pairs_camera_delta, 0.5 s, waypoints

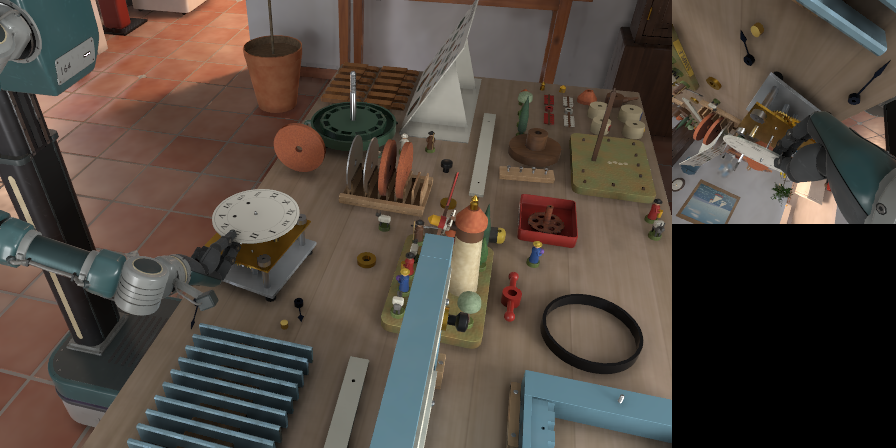R -194 28 1090, 44 -71 55, 8 64 77, 0, tips 15 41 124, 24 52 126, 6 53 124, -10 43 56, -22 42 51. Base. Camera 1622, -2 -79 -62

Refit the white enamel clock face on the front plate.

position x=+1 y=+3 z=+3 rotation rx=-9.5 ry=-3.3 rz=+4.0 thumb thumb_x=+9 thumb_y=+47 thumb_z=-33 index index_x=-7 index_y=-26 index_z=-15 middle middle_x=-2 middle_y=-22 middle_z=-15 ring ring_x=+0 ring_y=-1 ring_z=+0 little little_x=+1 little_y=-1 little_z=+0
